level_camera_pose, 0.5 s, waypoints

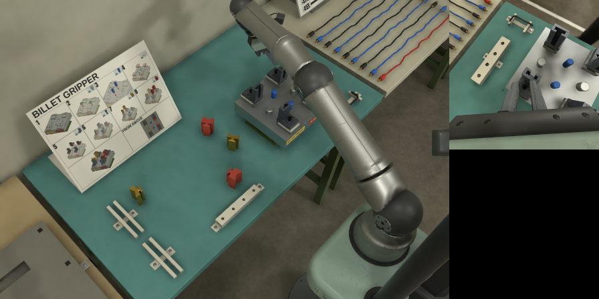R 170 1064 1093, 52 85 -8, -13 -1 -99, 19. Base. Camera 1251, 0 82 57, 100 0 0
R542766523552585492487499401019 B500500500

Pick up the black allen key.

R572771521513598488520486403019 B500501500
